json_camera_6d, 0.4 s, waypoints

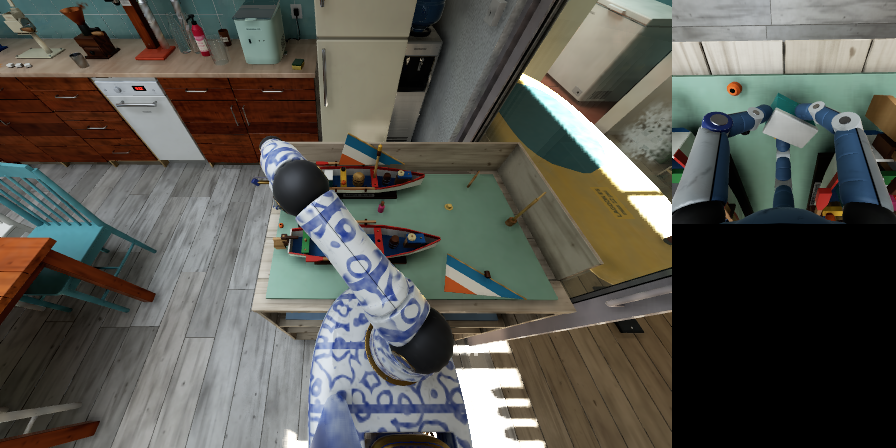R -184 -78 855, -1 54 84, 52 -72 47, 32, tips 0 -23 146, 21 11 146, -22 11 146. Base. Head 0 57. Camera 1593, 0 -55 -84
{"arm": {"position": [-0.184, -0.078, 0.855], "rotation": [-0.857, -0.436, 0.275, 0.515, -0.717, 0.470], "gripper": 0.032, "thumb": [0.000, -0.023, 0.146], "index": [0.021, 0.011, 0.146], "middle": [-0.022, 0.011, 0.146]}, "base": [0.000, 0.000, 0.000], "head": [-0.003, 0.993]}

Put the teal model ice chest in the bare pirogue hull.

{"arm": {"position": [-0.162, -0.097, 0.778], "rotation": [-0.893, -0.385, 0.233, 0.450, -0.746, 0.491], "gripper": 0.017, "thumb": [0.000, -0.018, 0.143], "index": [0.009, 0.008, 0.141], "middle": [-0.010, 0.006, 0.141]}, "base": [0.000, 0.000, 0.000], "head": [-0.003, 0.993]}
